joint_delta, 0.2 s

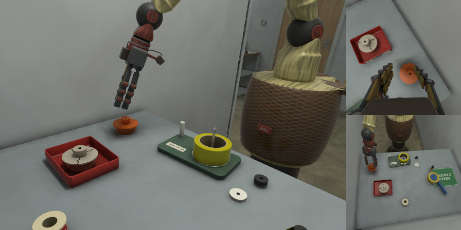R joints 24 26 29 82 0 23 -1, 683 -294 136, 31 -14 -94, -41 -91 0, 66. Torso joints 269. Base. Camera 1083 379 396, -64 -67 -37, -74 67 6

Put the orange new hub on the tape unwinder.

R520487514524499481501500
